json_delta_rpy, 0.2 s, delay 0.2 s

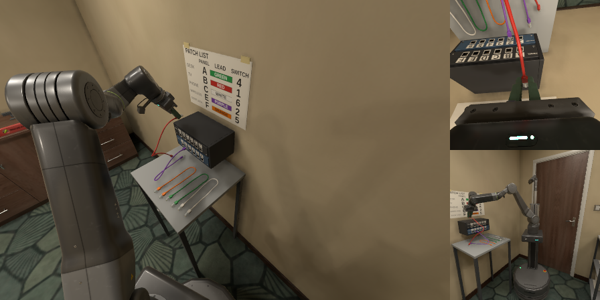R 345 -648 300, -18 -46 -87, 93 -37 0, 12. Base. Head -67 42. Camera -137 -82 718, 28 -68 -67, -92 -38 0

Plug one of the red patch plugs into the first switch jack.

{"arm": {"position": {"x": 7.2, "y": 22.4, "z": -38.2}, "grip": 0.00}}
